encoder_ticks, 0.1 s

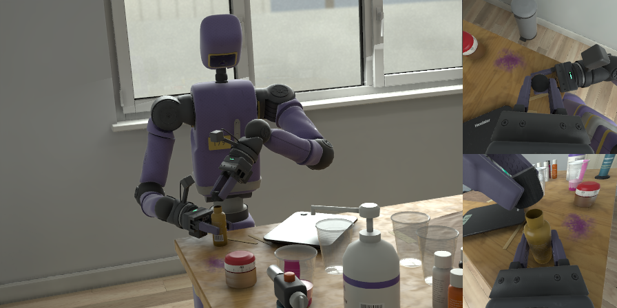R joints 7 19 -8 106 -102 34 -59, 429 -77 44, 74 66 -12, 67 -74 0, 33. L joints 64 18 -53 105 -124 73 1, 420 -72 126, 34 -63 -70, -90 -43 -6, 27. Torso joints 248. Camera 1781 -227 504, -97 13 -20, 15 99 -7
2127,2262,1956,3256,889,2435,1381,33,2780,2257,1441,3240,632,2876,2062,27,248

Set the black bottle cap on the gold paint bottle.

2127,2262,1956,3255,891,2435,1378,0,2770,2259,1436,3241,624,2867,2060,1,248
